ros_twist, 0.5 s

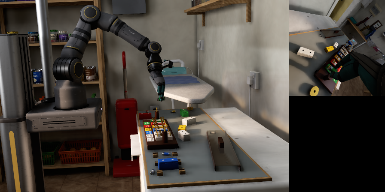R 440 -23 125, 0 7 -100, 6 -100 -7, 1, tips 13 30 105, 13 51 105, 5 37 54. Base. Camera 304 -1425 399, 5 98 -18, 100 -6 -4

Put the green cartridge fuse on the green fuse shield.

twist: {linear: {x: -0.020, y: -0.047, z: -0.079}, angular: {x: 0.02, y: 0.00, z: -0.12}}
gripper: {position: 0.001}
thumb: {thumb_x: 0.000, thumb_y: 0.000, thumb_z: 0.000}
index: {index_x: 0.000, index_y: 0.000, index_z: 0.000}
middle: {middle_x: 0.000, middle_y: 0.000, middle_z: 0.000}
cmd_vel: {linear: {x: 0.000, y: 0.000}, angular: {z: 0.000}}
